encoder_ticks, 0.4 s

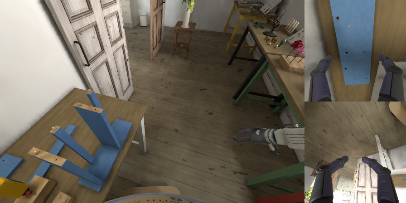R joints 27 80 -62 101 -25 -10 -22, 371 -459 85, 48 16 -86, -46 88 -9, 34, tips 0 -26 146, 0 25 146. L joints 54 81 -111 43 -41 33 142, 138 749 66, 0 0 -100, -28 -96 0, 122, tips 0 69 146, 0 -69 147. Torso joints 607. Base. Camera 93 -2 674, 66 -2 -75, -4 -100 0
2350,2962,1337,3201,1764,1929,1794,34,0,-26,146,0,25,146,2658,2975,789,2534,1587,2428,3663,122,0,69,146,0,-69,147,607,0,0,2048

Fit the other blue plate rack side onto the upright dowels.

2350,2962,1337,3201,1765,1929,1794,34,0,-26,146,0,25,147,2647,2965,788,2521,1596,2437,3670,121,0,69,146,0,-68,147,607,0,0,2048
